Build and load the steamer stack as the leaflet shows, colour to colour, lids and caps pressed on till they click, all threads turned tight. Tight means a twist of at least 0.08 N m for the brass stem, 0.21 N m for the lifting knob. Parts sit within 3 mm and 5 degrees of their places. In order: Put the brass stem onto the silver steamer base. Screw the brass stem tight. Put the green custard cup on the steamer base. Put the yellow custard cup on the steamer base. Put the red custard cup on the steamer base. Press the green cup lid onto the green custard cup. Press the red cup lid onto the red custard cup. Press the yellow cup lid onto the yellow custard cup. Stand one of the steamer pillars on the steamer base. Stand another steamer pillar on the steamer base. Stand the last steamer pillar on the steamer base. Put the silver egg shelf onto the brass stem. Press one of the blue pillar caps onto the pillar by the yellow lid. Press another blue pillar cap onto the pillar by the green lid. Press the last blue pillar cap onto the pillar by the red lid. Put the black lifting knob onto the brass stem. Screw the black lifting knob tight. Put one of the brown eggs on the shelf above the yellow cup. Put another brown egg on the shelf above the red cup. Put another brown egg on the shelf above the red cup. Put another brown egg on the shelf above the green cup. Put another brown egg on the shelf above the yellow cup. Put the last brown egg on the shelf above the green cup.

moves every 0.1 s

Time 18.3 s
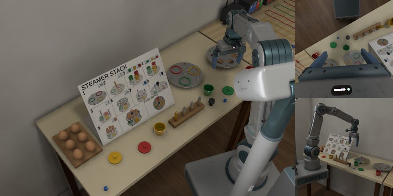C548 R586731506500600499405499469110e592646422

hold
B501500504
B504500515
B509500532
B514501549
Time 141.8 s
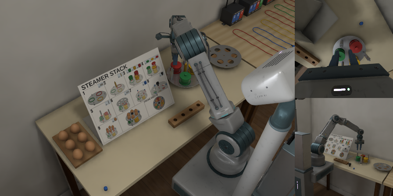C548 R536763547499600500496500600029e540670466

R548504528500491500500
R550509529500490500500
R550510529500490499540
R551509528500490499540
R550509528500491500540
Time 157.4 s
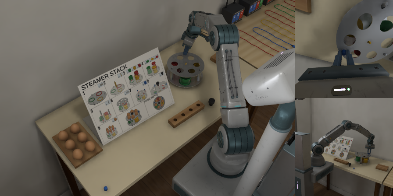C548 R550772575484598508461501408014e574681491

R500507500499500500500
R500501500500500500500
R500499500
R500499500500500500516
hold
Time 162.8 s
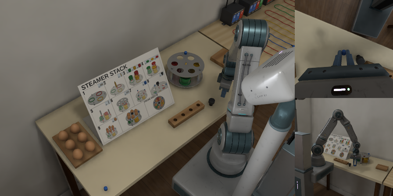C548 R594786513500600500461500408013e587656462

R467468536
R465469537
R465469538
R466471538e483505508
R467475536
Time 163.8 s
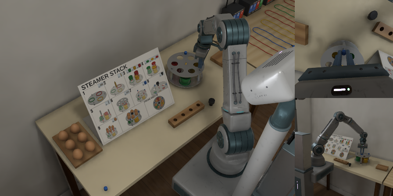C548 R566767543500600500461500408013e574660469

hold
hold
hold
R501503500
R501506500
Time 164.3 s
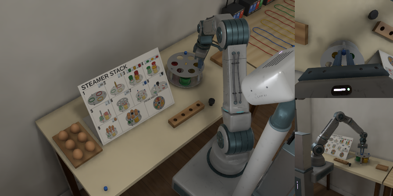C548 R566767543500600500461500408013e574660469

R501509500
R500508500
R500508500
R500508500
R500508500
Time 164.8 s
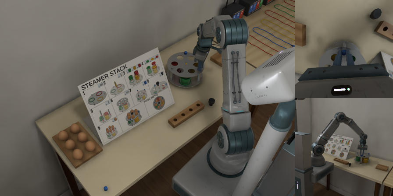C548 R566772543500600500461500408013e574662471

R500507500
R500507500
R500510499
R500513499
R500515500
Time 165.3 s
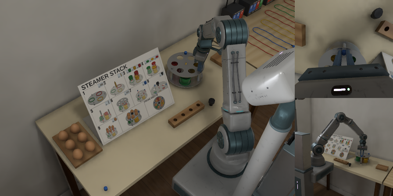C548 R566772543500600501461501408014e574662472

hold
hold
hold
R500506500
R500502500
R500501500500500500500
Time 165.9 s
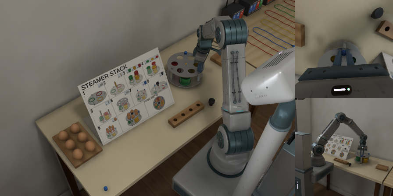C548 R566773543500600500461500408013e574663472

R500500500500500500516
hold
hold
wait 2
R500496500
R499491499
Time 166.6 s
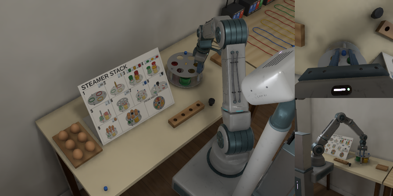C548 R566773543500600500461500408029e574662472

R493486491
R486486480
R476491466
R470498457
R465503451
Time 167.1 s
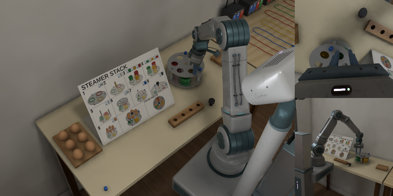C548 R558768531500600500461500408029e572656462

R465504451
R465504451
R465504451500500500503
R465504450
R465504450
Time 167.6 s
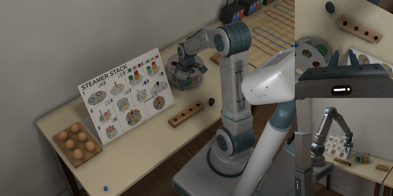C548 R541770506500600501461501408032e568650448

R465504450
R464504451
R464504451
R465505450499500501500
R465505450
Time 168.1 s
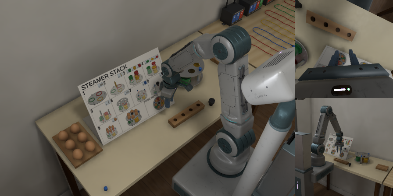C548 R524772481501600501461501408032e565648438

R465504450
R464504451
R465504451
R465504451
R465504450
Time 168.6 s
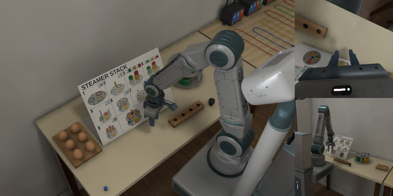C548 R507774456500600500460501408032e558648432

R465504450
R465504450
R465504450
R464504450
R465505451
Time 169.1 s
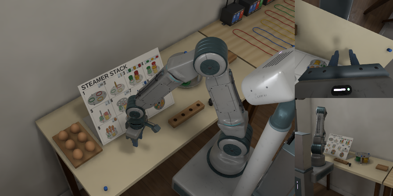C548 R490776430501600500460501408032e547651426

R465505451
R466504450
R465504450
R465505451
R465507452
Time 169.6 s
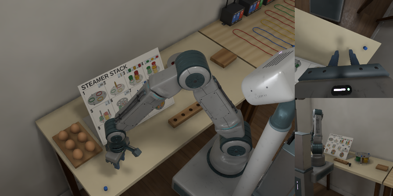C548 R473779405501600500461501408032e533658418

R468510455
R472513460
R481516472
R489516484
R496510494
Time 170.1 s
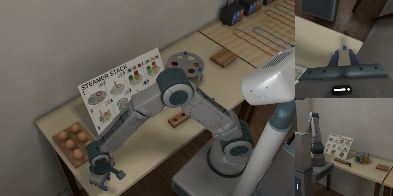C548 R461785388501600500461501408032e522667410

R499504498
hold
hold
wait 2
R500499501
hold
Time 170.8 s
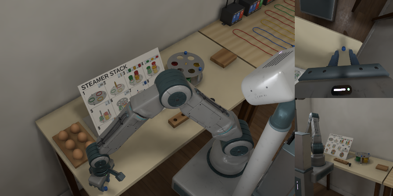C548 R461786388500600500461500408032e521667410

hold
hold
R501505500
R502511500
R502515500
R500515500
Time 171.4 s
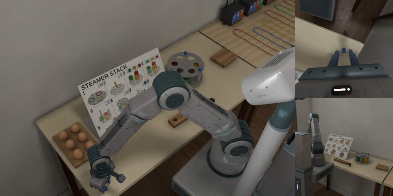C548 R461790388500600500460500408032e519669409

R500514501
R500511501
R500506500
hold
R500500500
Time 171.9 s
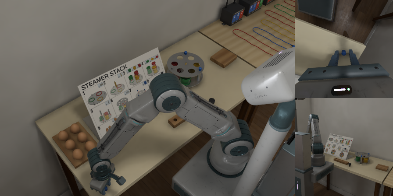C548 R461794388500600500460500408032e517671409

R501500501500500501467
hold
R500500500
hold
hold
hold
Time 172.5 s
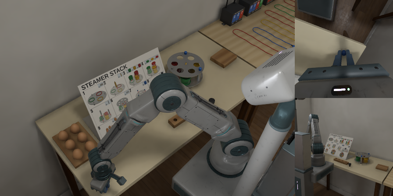C548 R461794388500600500460500408014e517671409

R500496500
R500490500
R500480500
R501470501500501499500
R502457502500503499500
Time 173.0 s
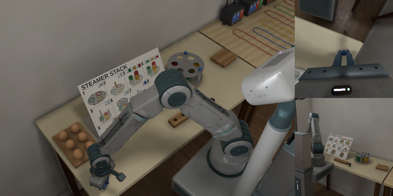C548 R461785388500600500460500408014e521667410

R504449503500504500500
R506443505500504500500
R509442508500504500500
R513443511500504499500
R517446515500504500500
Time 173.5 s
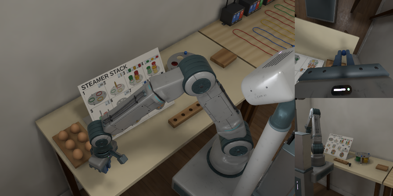C548 R466757392500600500453500412014e537656412

R523450520500504500500
R528456525500505500500
R535465531500505499500
R539474535500505499500
R542485537500504499500
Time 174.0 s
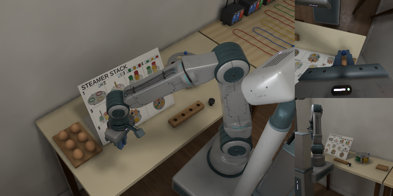C548 R481739406500600500446500416014e560647416

R544493538500504500500
R545499539500503500500
R545501540500503499500
R545502540500503499500
R545502539500504499500
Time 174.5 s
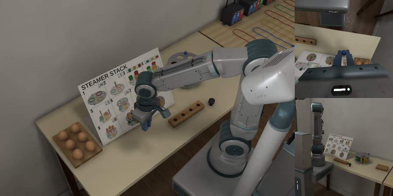C548 R503739426500600499442499419014e581644415

R545501539500504500500
R545501540501503500500
R545501540501503499500
R545501539500503499500
R545501539500504499500
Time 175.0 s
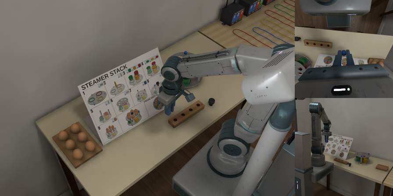C548 R526739446500600499437499422014e597644412

R545502540501504499500
R545502540501503499500
R545501540501503499500
R545501540500503500500
R545501541501504500500
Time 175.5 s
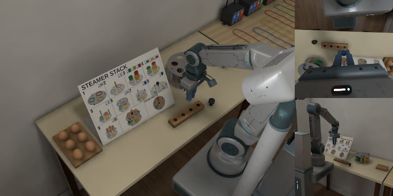C548 R548740466499600499433499426014e604646408

R543501542501504499500
R541501544501504499500e491497510
R536501548501504499500
R530502552501504499500
R519501556501505499500
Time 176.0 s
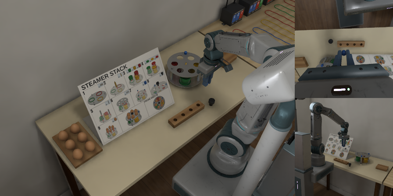C548 R565741489499600499428499431014e597644414

R506501559501505499500
R492501560501504499500
R481501557501504499500
R470501553501504499500
R464500549501504500500
